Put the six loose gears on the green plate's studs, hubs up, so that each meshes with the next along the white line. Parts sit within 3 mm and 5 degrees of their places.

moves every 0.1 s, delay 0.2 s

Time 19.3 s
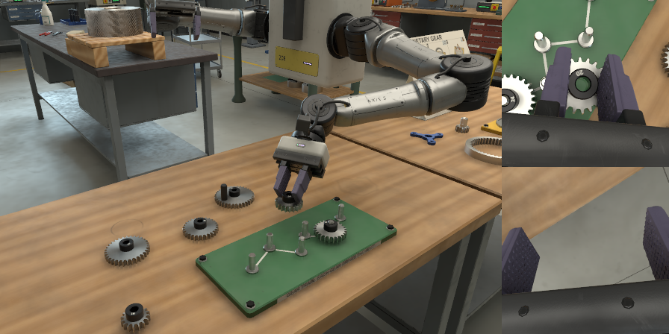C526 R453539515503589455404490475094e429532607 L513599415457561433416500554026e611557464

L486512480500505500500
L493511491
L498508497500501500500
hold
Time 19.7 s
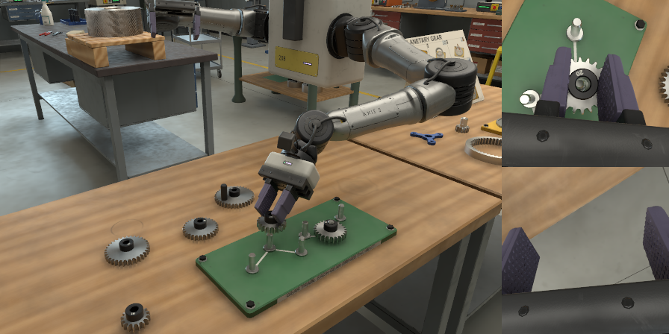C526 R453539515503589455404490475094e429532607 L506602406452561437421500561026e604558463

hold
hold
L500501500
L500503500500499500500
L499504500
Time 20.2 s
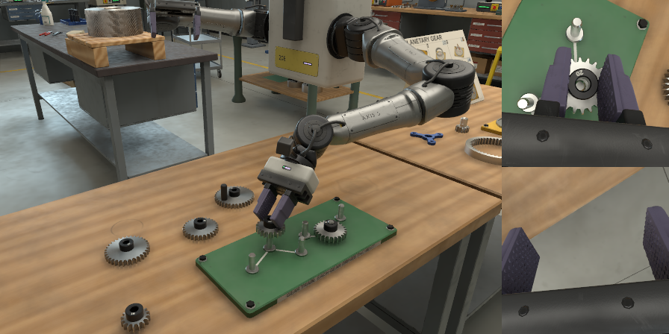C526 R453539515503589455404490475094e429532607 L506604405451561438421500561026e603559463

L499505500
L500505500
L501505500
L500505500
